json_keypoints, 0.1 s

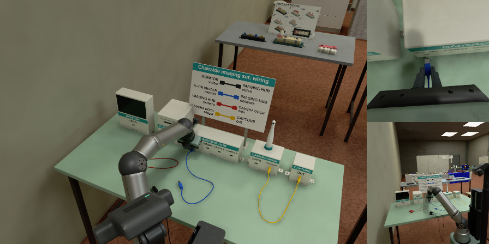R 196 -623 56, 1 -42 -91, -100 0 0, 14. Base. Camera -278 434 1071, 36 -72 -59, -90 -44 0
{"arm": {"points": [195.4, -572.5, 164.3, 213.0, -623.1, 55.6, 179.2, -623.2, 55.4]}, "base": [0.0, 0.0, 0.000]}

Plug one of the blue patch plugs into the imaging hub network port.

{"arm": {"points": [195.4, -579.0, 163.2, 209.9, -629.8, 54.6, 182.2, -629.9, 54.4]}, "base": [-0.2, 0.0, 0.000]}
